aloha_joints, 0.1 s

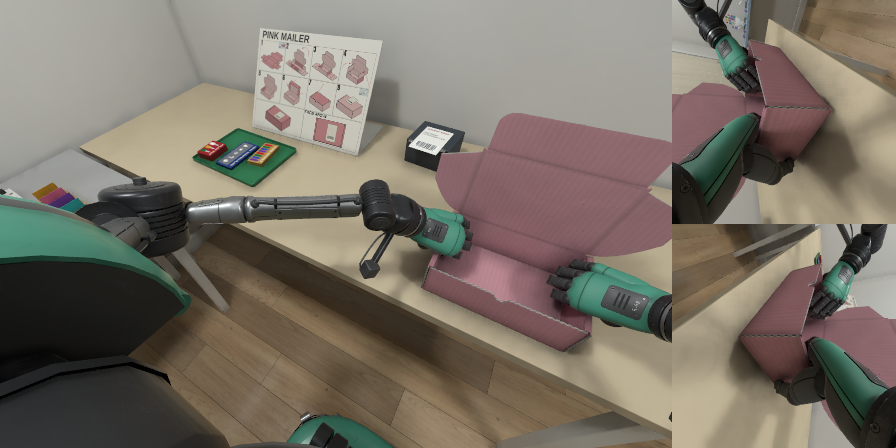R joints 46 60 -61 107 72 -31 -64, 527 -159 806, 60 -2 -80, 3 100 0, 8, tips 16 40 124, 21 62 125, 4 63 124, -12 64 121, -27 67 109. L joints 54 49 -69 107 53 -34 -42, 529 75 808, 60 2 -80, -4 100 0, 12, tips 15 -36 123, 22 -65 126, 4 -62 124, -12 -65 122, -27 -68 110. Torso joints 240. Base. Head 32 42. Camera 126 44 1290, 54 39 -75, 52 -85 -7
[0.935, 0.858, -1.212, 1.865, 0.923, -0.599, -0.741, 0.13, 0.015, -0.036, 0.123, 0.022, -0.065, 0.126, 0.004, -0.062, 0.124, -0.012, -0.065, 0.122, -0.027, -0.068, 0.110, 0.809, 1.042, -1.063, 1.868, 1.256, -0.549, -1.109, 0.08, 0.016, 0.040, 0.124, 0.021, 0.062, 0.125, 0.004, 0.063, 0.124, -0.012, 0.064, 0.121, -0.027, 0.067, 0.109, 0.240, 0.000, 0.000, 0.000, 0.557, 0.734]

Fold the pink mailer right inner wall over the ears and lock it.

[0.932, 0.861, -1.210, 1.874, 0.916, -0.601, -0.734, 0.12, 0.015, -0.037, 0.123, 0.022, -0.065, 0.126, 0.004, -0.062, 0.124, -0.012, -0.065, 0.122, -0.027, -0.068, 0.110, 0.809, 1.042, -1.063, 1.868, 1.255, -0.549, -1.108, 0.00, 0.016, 0.043, 0.123, 0.021, 0.059, 0.124, 0.004, 0.062, 0.124, -0.012, 0.064, 0.121, -0.027, 0.066, 0.109, 0.240, 0.000, 0.000, 0.000, 0.557, 0.734]
